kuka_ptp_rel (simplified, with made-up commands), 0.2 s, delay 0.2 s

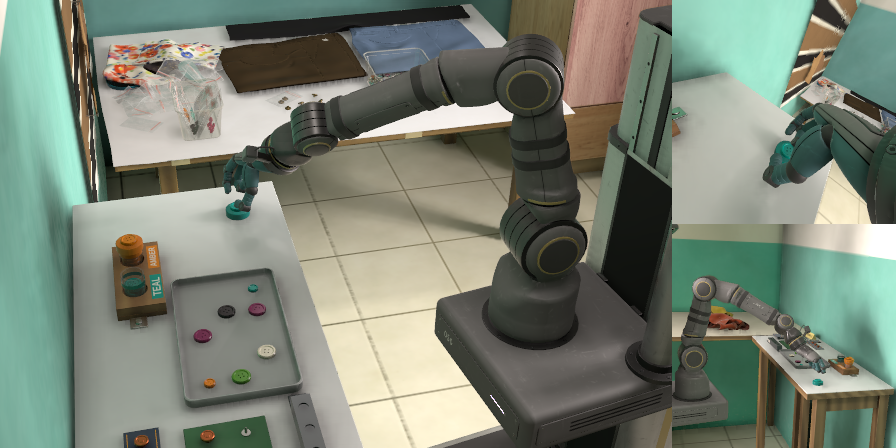R joints 7 4 -25 114 -37 25 92, 455 -278 38, 45 3 -89, 8 -100 1, 21, tips 14 16 90, 14 63 91, 5 37 62. Torso joints 332. Base. Camera 758 931 847, -30 -76 -57, -93 37 0

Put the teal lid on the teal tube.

PTP_REL {A1 0.09, A2 -0.10, A3 -0.04, A4 0.22, A5 -0.08, A6 -0.40, A7 0.10}
GRIP(21.1)
